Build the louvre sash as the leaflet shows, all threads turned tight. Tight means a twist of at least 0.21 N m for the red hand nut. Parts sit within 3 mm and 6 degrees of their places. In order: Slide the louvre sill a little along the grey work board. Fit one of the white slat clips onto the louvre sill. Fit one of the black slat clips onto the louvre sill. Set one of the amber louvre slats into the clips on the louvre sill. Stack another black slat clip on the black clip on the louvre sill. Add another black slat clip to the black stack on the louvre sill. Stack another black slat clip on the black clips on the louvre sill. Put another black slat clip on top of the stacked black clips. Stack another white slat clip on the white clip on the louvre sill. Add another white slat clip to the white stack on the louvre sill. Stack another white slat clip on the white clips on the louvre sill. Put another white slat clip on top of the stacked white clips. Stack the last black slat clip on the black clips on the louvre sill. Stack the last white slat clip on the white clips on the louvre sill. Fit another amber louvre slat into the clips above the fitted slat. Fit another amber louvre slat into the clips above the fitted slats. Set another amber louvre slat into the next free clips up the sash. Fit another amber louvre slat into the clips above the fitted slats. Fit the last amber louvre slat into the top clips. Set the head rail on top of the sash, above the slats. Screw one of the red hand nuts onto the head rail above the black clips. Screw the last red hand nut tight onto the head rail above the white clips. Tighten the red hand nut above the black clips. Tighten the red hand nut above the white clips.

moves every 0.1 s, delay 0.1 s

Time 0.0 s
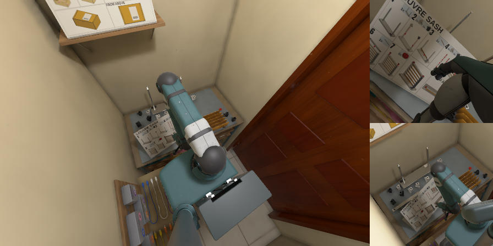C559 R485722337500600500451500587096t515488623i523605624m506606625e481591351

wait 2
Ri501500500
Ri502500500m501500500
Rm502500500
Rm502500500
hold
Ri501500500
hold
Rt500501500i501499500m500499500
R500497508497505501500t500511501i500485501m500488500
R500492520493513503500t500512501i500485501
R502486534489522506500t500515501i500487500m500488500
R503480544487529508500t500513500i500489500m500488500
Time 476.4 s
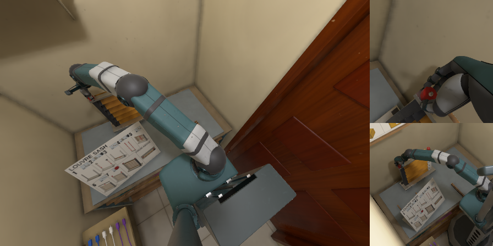C559 R359638374488599488429500570021t512529624i523563625m503567625e462567318

R507501505490520512500t512527490m501488496
R506501505493513508500t512527490i497482493
hold
Rt511529489i497480492m502487496
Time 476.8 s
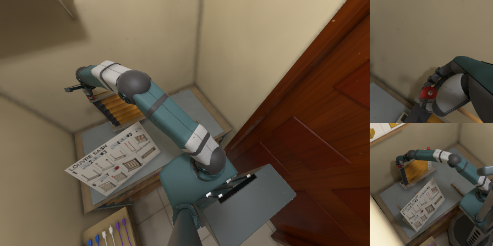C559 R359638375475595483442499581021t514529624i523564626m503567625e464564317

hold
R503500502500500500500t508523492i497484494m501490497
R502500501502495496500t503508498i499494498m500496499
R500499500505490493500t499499500i500501500m499501500
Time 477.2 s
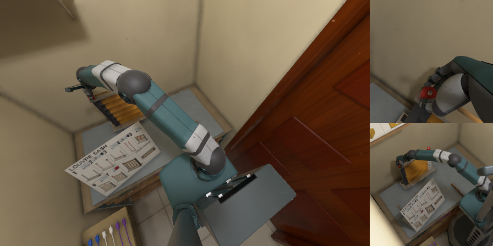C559 R359638375475595483441499581022t514529624i523564626m503567625e464564317

R499499500505489493500t499497500i500503500m500503500
R499499499505490494500t499495500i500505500m500505500
R499499499503494496500t500490499i499512499m501511500
Rt501491500i498511499m501508501
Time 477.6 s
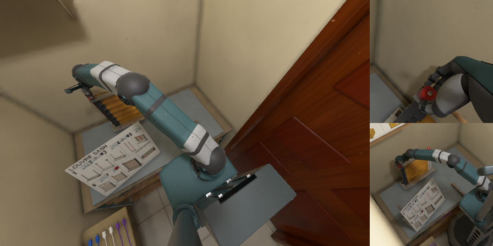C559 R359638375487598487430500571030t514525624i523569626m503571625e462567317

Rt501495500i498506499m501503500
R500500499i499500500m501499500
hold
hold
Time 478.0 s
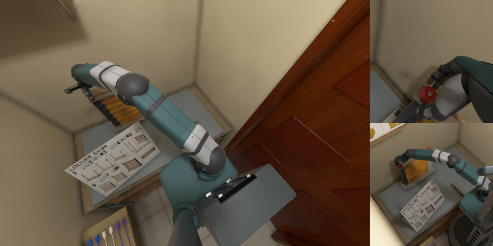C559 R359638374488598487429500571043t515518624i521577625m504576625e461567318

R499499499508486494500t500501500
R499500499516472488500t501505500i500498500m500499500
R499500497521466487500t501500500i499500500m500501500
R499501496523466489500i500499500m500499500
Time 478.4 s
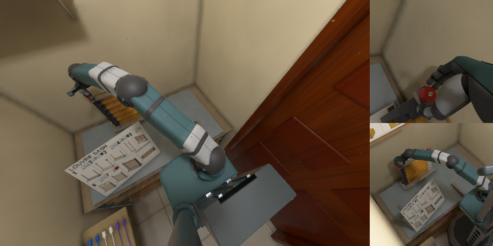C559 R359638375500600501414500551040t515520624i521575625m504575625e460569317

R500500495525466492500t500498500
R501501495524469494500t500506500i500494500m500495500
R501501497516481496500t500511500i500488500m500489500
R500500499507492498500t500511500i500488500m500489500
